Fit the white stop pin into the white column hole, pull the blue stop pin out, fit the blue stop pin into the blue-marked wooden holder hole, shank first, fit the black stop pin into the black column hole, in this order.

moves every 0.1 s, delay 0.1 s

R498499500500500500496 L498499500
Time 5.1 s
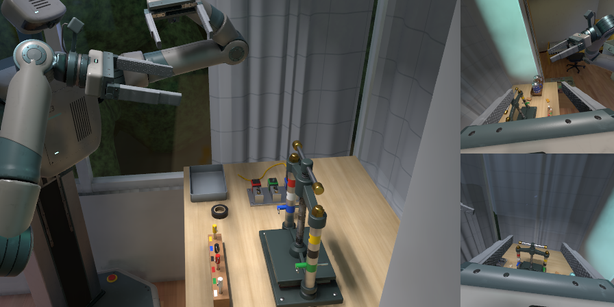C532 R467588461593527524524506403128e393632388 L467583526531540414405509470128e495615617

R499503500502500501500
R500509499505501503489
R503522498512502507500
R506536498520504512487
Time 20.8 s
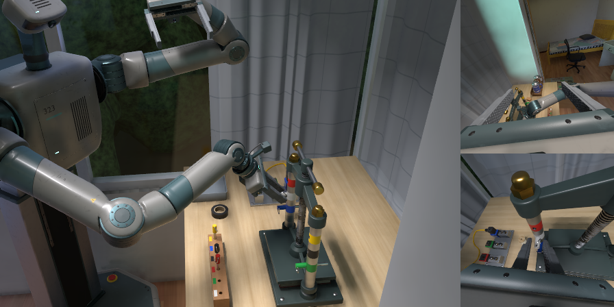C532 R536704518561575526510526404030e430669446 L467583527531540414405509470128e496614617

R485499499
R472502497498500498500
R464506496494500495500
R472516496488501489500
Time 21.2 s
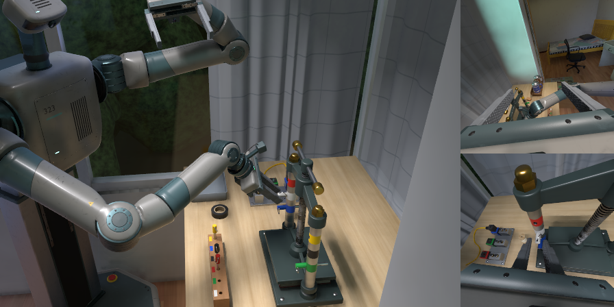C532 R529705517562574525510524403030e427672442 L467583527531540414405509470128e496614617

R486523497482502484500
R498525499482502484500
R503519501485501487500
R503510501491501492500
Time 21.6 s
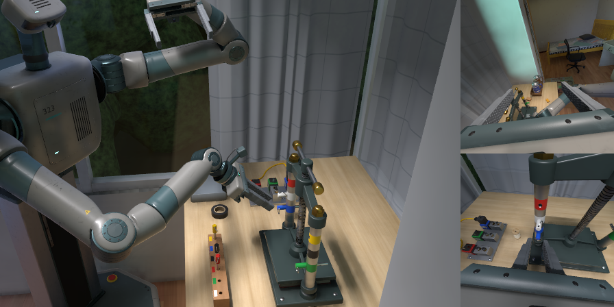C532 R527712516574567511511505401030e424678443 L467583527531540414405509470128e496615617

R501504500
hold
hold
hold
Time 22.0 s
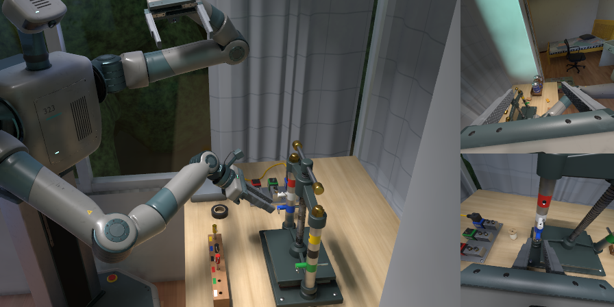C532 R527713516576564508510500401030e424679444 L467583527531540414405509470128e496614617

hold
R503499500
R509500500
R515500501
R519500502
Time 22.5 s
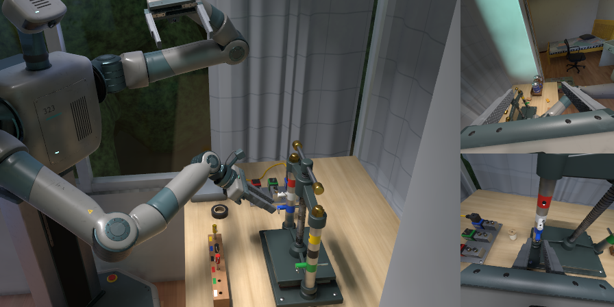C532 R529713516576564508510500401030e424679445 L467583527531540414405509470128e496615617

R519500502
R517500501
R511499501
hold
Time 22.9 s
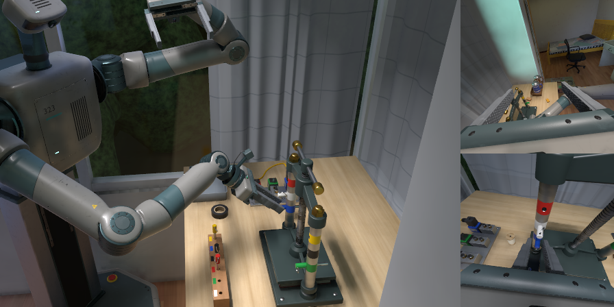C532 R536714517576564508510500401030e427677449 L467583527531540414405509470128e496614617

hold
hold
R499499500500500500471
hold
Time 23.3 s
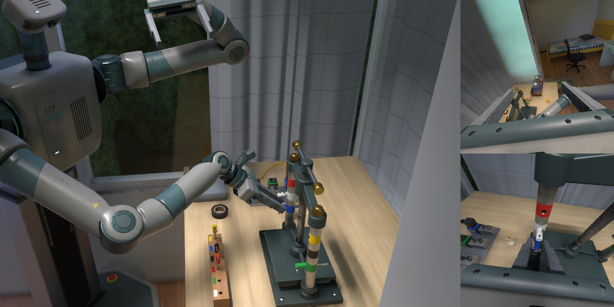C532 R536714517576564508510500401027e427677449 L467583527531540414405509470128e496614617

hold
hold
hold
hold
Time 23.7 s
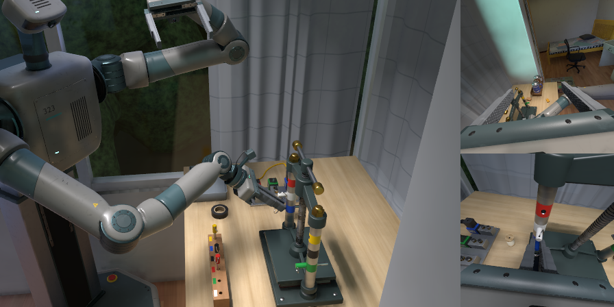C532 R536714517576564508510500401012e427677450 L467583527531540414405509470128e496615617

R495499500
R491499499
R484499499
R478499498
R471499497e491505484
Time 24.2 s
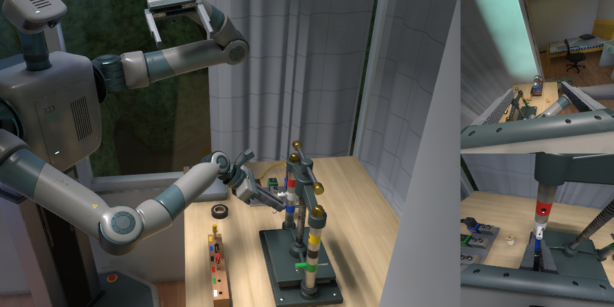C532 R534714517576564508510500400012e426678448 L467583527531540414405509470128e496614617

R466498497
R463498497
R463498496
R469499497
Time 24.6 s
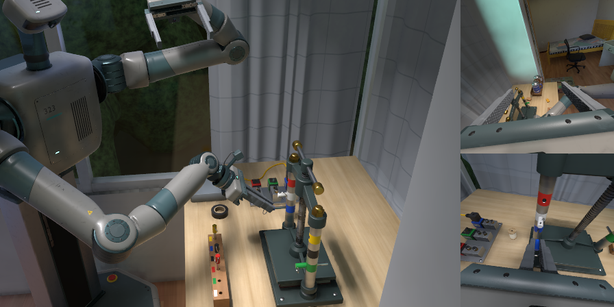C532 R526714516576564508510500401012e423680443 L467583527531540414405509470128e496614617

R476499497
R485499498
hold
hold
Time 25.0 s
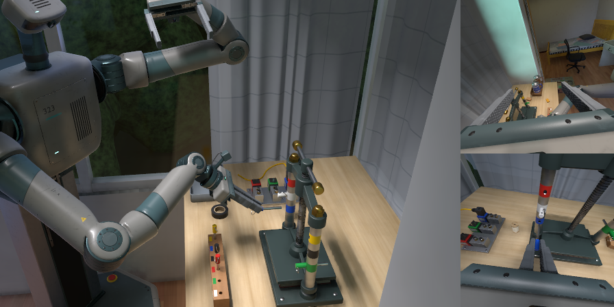C532 R517714515576564508510500401012e419682439 L467583527531540414405509470128e496615617

hold
hold
R496498499497497500500
R494498498493493500500
R490496496485485500500
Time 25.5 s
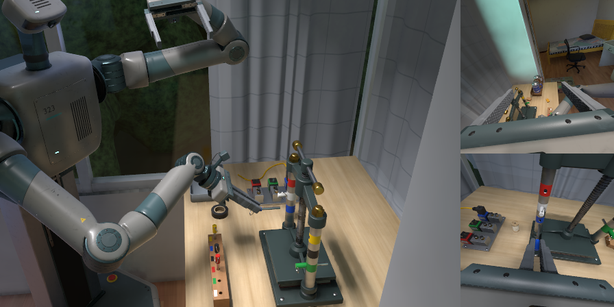C532 R516714515576565508513498401012e420681439 L467583527531540414405509470128e496615617

R486495494478478501500
R482493493472472502500
R479493491469469502500e513449475
R478492491468467503500e513445477
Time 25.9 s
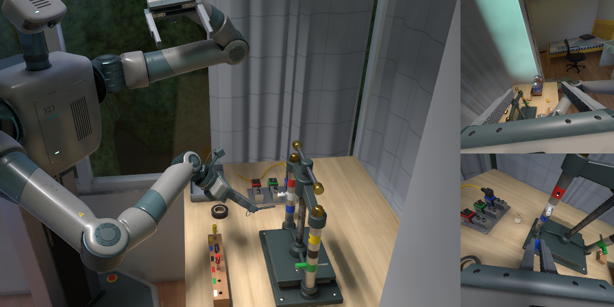C532 R512712513573568510538473411012e422671432 L467583527531540414405509470128e496615617

R478493490467466503500e512443479
R478492490466466503500
R478492490466466503500
R478492489466467503500
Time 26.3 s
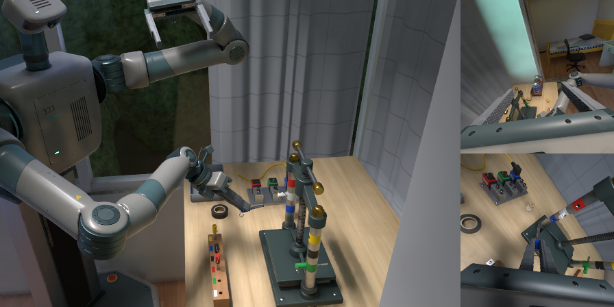C532 R506711511568572511563450440012e425658427 L467583527531540414405509470128e496615617

R478492489466467503500
R478493489466466503500
R478492489466466503500e509444504
R478492489466466503500e509445506
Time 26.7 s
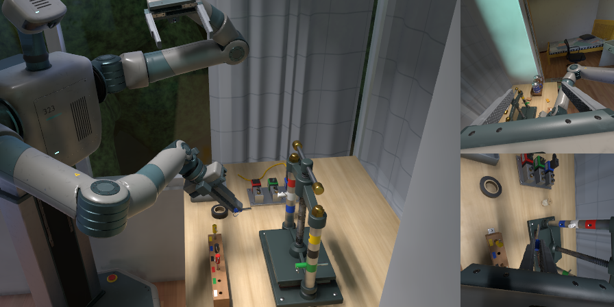C532 R499708507563577506578437494012e429637425 L467583527531540414405509470128e496615617

R478492489467466502500e507446510
R479492489467467502500e506446512
R479491488466467502500e506447517
R479491488466467503500
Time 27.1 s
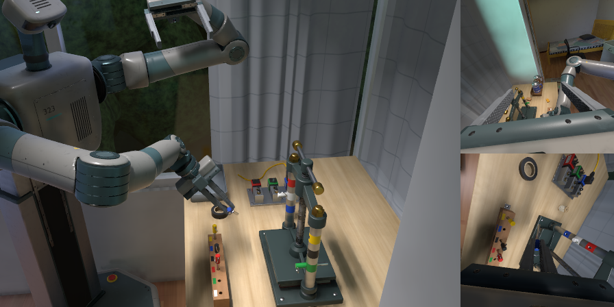C532 R493706504561580500572445544012e431620428 L467583527531540414405509470128e496615617

R479491488466466503500
R479491488466467503500
R480492488466467502500
R480496489466467502500
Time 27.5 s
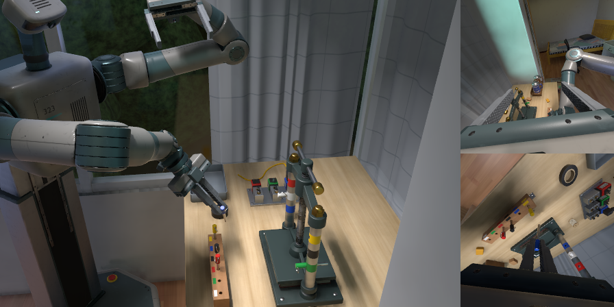C532 R488704501560580494552467578012e432608433 L467583527531540414405509470128e496615617

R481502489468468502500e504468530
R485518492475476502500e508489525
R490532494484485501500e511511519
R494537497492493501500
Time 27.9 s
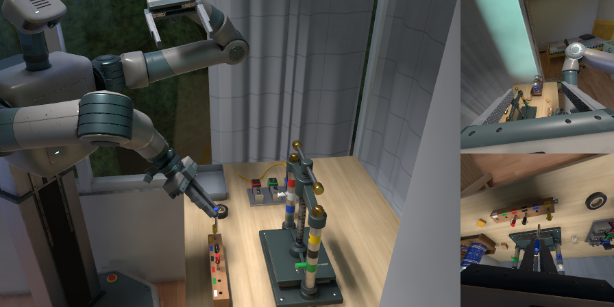C532 R483707498562577487523498597012e434599443 L467583527531540414405509470128e496615617

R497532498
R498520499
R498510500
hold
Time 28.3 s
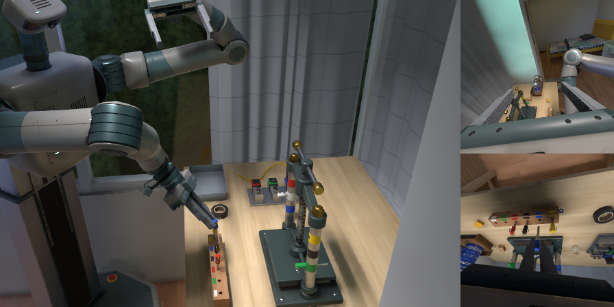C532 R482716497562577486520501598012e436605445 L467583526531540414405509470128e496615617

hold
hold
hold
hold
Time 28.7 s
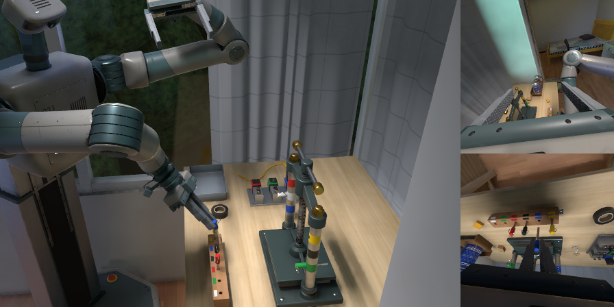C532 R482716497562577486520501598012e436606445 L467583527531540414405509470128e496615617

R499500499
R498502499501500504500
R498505499502500508500
R498507499504500512500
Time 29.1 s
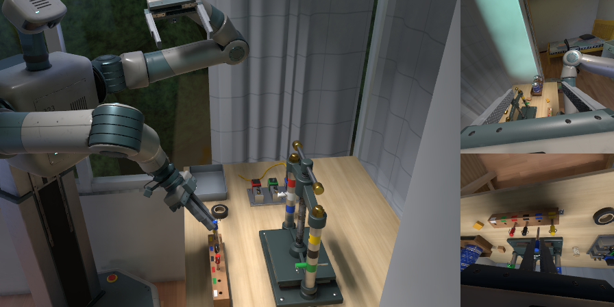C532 R482717497559579487520501598012e436605444 L467583527531540414405509470128e496615617

R498508499504500513500
R498508499504500510500
R499507500
R498507500
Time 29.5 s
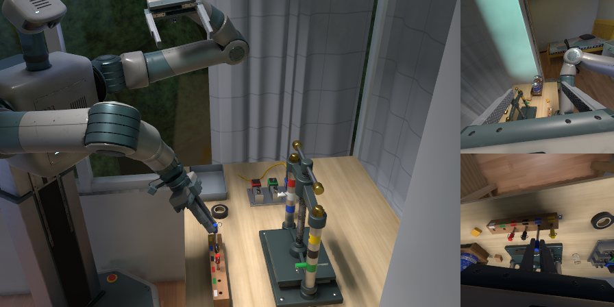C532 R482720497550586490520500598012e435604443 L467583527531540414405509470128e496615617

R499507500
R499507500
R499507500
R498507500
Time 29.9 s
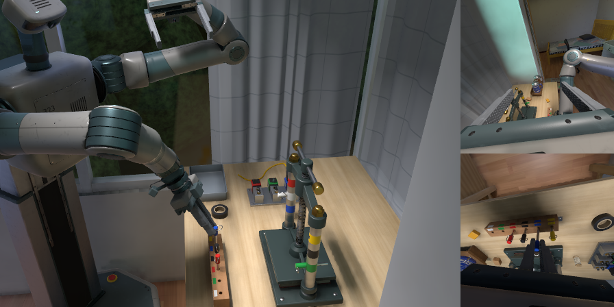C532 R482722497549587490521500598012e435606443 L467583527531540414405509470128e496615617

R498507500
R498507500
R498507500
R498507500
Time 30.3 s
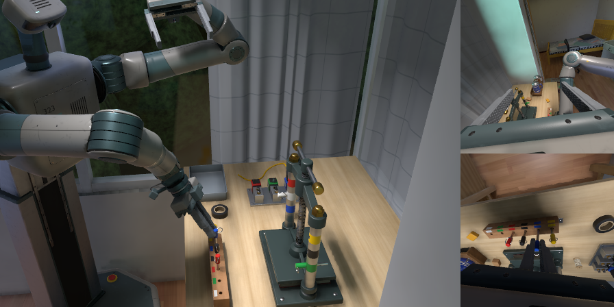C532 R482725497549586490521500598012e436609443 L467583527531540414405509470128e496615617

R498507500e501511498
R499507500e501513497
R499507500e500514494
R499507500e500514495
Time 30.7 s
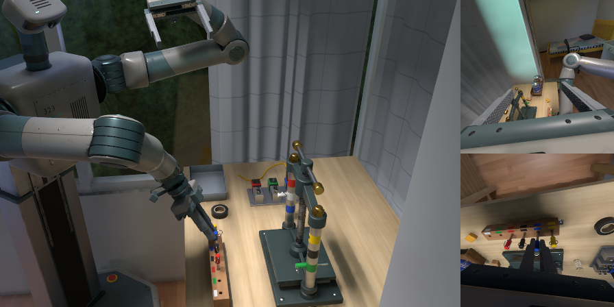C532 R482727497549586490520500598012e436611442 L467583527531540414405509470128e496615617

R498507500e499515493
R498506500e499513494
Re499509495
hold
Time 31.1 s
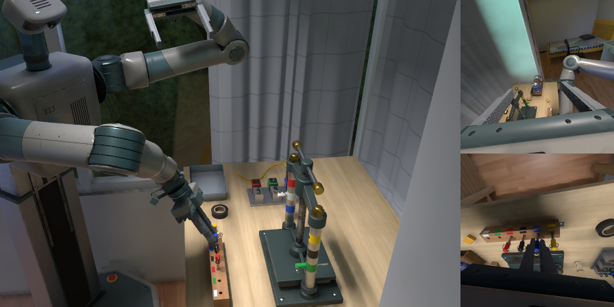C532 R482729497550586490520500598012e436616440 L467583527531540414405509470128e496615617

hold
hold
R499499500500500500500
hold
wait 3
